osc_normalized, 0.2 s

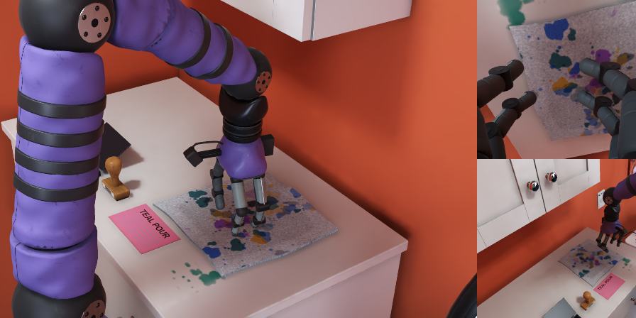R 402 100 82, 1 5 -100, 21 98 5, 53, tips 18 -39 147, 18 30 147, -18 30 147, -18 -30 147. Camera -149 -685 763, 49 70 -52, 83 -56 2

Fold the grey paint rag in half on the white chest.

[0.063, -0.102, -0.148, 0.014, -0.002, -0.049, 0.39, 0.000, 0.056, 0.000, 0.000, -0.028, 0.000, 0.000, -0.028, 0.000, 0.000, 0.028, 0.000]
